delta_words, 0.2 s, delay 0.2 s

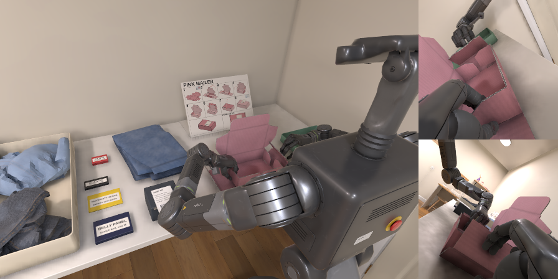R 401 723 942, -63 74 -22, -69 -67 -26, 40, tips 15 19 124, 23 74 125, 6 74 125, -10 40 66, -22 39 59. L 133 768 825, 26 96 7, -86 27 -43, 0, tips 18 -41 123, 25 -53 126, 8 -53 126, -10 -42 56, -21 -41 51. Base. Camera 791, 3 57 82, 100 -5 0

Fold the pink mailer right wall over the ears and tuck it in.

R left 44 up 12 near 17 tipaway 0 open 1t500500500i500500500m500500500r500500499l500500500 L down 13 near 3 tipnear 2t501474488i495518492m497515491r500500501l500500501 B500500500
